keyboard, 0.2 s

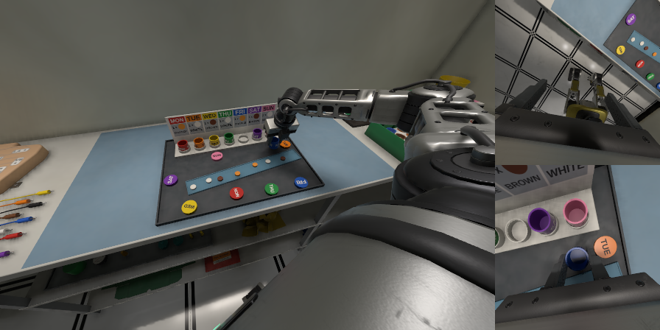R 109 412 535, -9 94 33, 96 0 26, 38. L -282 87 40, 0 100 0, 80 0 60, 110. Base. Head -37 46. Camera 460, 0 72 70, 100 0 0

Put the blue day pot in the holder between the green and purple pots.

R> a20 r26 w7 x4
